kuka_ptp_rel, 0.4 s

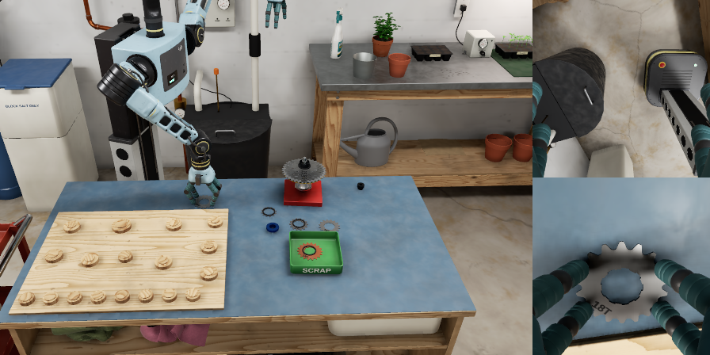R joints -41 123 3 121 94 -42 33, 362 -345 15, 0 0 -100, 99 16 0, 47, tips 19 -31 131, 19 32 131, -19 33 131, -19 -32 131. L joints 5 134 6 92 134 -98 96, 382 422 398, 0 0 -100, 0 -100 0, 112, tips 19 66 131, 19 -66 131, -19 -66 131, -19 66 131. Torso joints 755. Base. Camera 969 -1554 1031, -25 78 -57, 95 30 0

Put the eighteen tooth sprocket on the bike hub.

R: PTP_REL {A1 3.46, A2 -0.46, A3 -1.13, A4 1.17, A5 1.20, A6 -1.75, A7 -0.83}
R: GRIP(32.6)
L: PTP_REL {A1 0.12, A2 -0.04, A3 -0.06, A4 0.07, A5 -0.03, A6 -0.01, A7 0.01}
